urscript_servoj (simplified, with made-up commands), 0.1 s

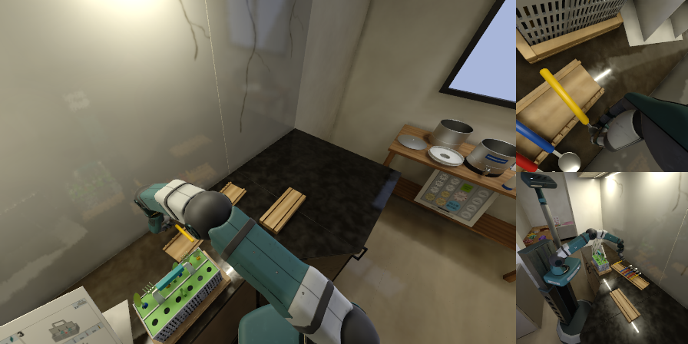R joints -50 61 61 45 -94, 521 490 83, 59 -23 -77, -56 57 -60, 0, tips 15 38 125, 24 54 126, 6 53 126. Torso joints 694. Base. Camera 23 165 820, 72 -7 -69, -10 -100 0
servoj([-0.8676, 1.0733, 1.0698, 0.7867, -1.6339])
rq_move(254)
set_thumb([0.015, 0.038, 0.125])
set_index([0.024, 0.054, 0.126])
set_middle([0.006, 0.053, 0.126])
set_torso([0.694])
set_base([0.000, 0.000, 0.0000])

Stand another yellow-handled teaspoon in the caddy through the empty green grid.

servoj([-0.9104, 0.9455, 1.3384, 0.5350, -1.5901])
rq_move(255)
set_thumb([0.016, 0.050, 0.121])
set_index([0.022, 0.048, 0.124])
set_middle([0.006, 0.047, 0.123])
set_base([0.000, 0.000, -0.0003])
